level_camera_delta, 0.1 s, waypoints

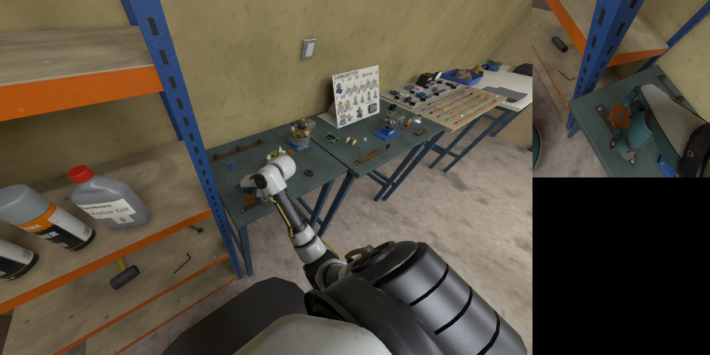R -56 570 410, -4 100 -7, -87 0 49, 26, tips 16 19 107, 16 76 108, 6 44 64, -10 42 58, -22 41 52. Base. Head -31 46. Camera 611, 1 73 68, 100 -1 0

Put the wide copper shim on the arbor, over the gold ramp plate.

R543425576500499499485t501503500i501496499m500500501r500500500l501499501 B500500500 E503501
